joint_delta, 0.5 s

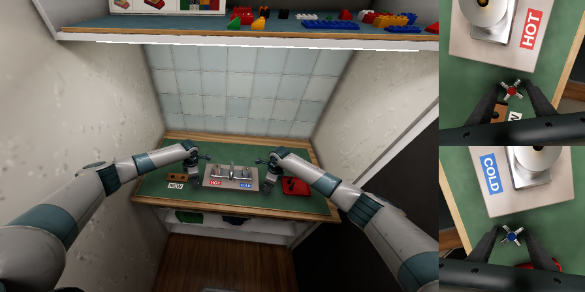R joints 48 27 -66 75 54 -82 -25, 642 -201 29, 0 1 -100, 93 -38 0, 60. L joints 54 27 -77 73 61 -77 -23, 647 190 30, 0 0 -100, -94 -35 0, 60. Torso joints 932. Base. Camera 139 8 820, 71 7 -70, 9 -100 0

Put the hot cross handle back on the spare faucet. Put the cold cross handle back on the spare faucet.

R501498498497499498498467 L500499500497501499498467 B500500500
